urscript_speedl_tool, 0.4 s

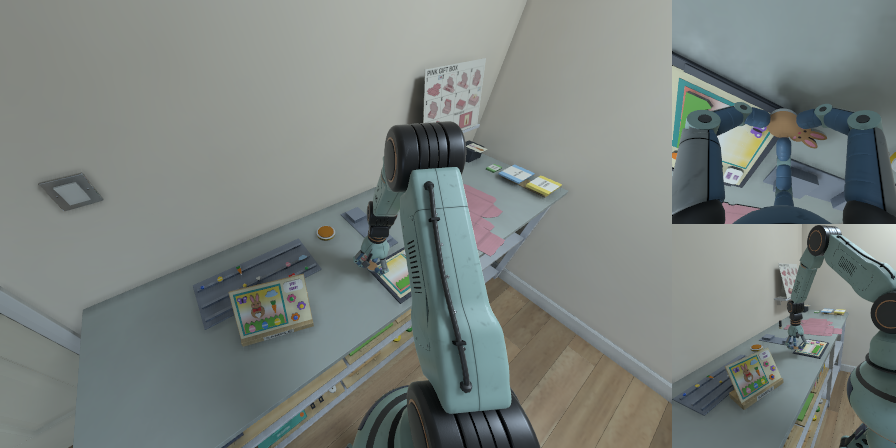R 130 728 553, 0 100 -1, -56 0 83, 32, tips 0 -25 132, 20 12 132, -20 11 132. Base. Camera 769, 0 68 73, 100 0 0

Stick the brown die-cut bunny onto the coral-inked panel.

speedl(in_tool([-0.169, -0.134, 0.018, 0.00, 0.00, 0.00]), a=5)
rq_move(224)
set_thumb([0.000, 0.000, 0.000])
set_index([0.000, 0.000, 0.000])
set_middle([0.000, 0.000, 0.000])
set_base([0.000, 0.000, 0.000])
